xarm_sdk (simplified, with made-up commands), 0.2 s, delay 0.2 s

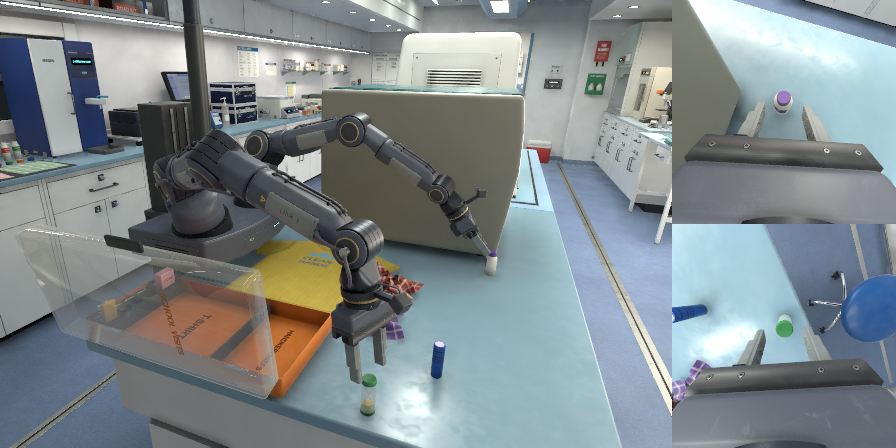R 650 -449 97, 14 -5 -99, -38 -93 -1, 54. L 800 215 88, 63 13 -77, 21 -98 0, 53. Base. Camera 816 -1031 579, -35 87 -34, 93 37 2
right.set_servo_cartesian([650.4, -449.2, 97.4, -179.7, -8.8, -22.3])
right.set_gripper_position(419)
left.set_servo_cartesian([800.3, 214.8, 87.7, -179.9, -39.8, 12.0])
left.set_gripper_position(413)
base.move(0.0, 0.0, 0.0)

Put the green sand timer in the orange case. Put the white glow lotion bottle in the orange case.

right.set_servo_cartesian([653.5, -450.7, 62.7, -179.7, -9.4, -22.3])
right.set_gripper_position(357)
left.set_servo_cartesian([822.3, 220.6, 57.6, -179.6, -40.1, 11.9])
left.set_gripper_position(359)
base.move(0.2, -0.1, 0.0)
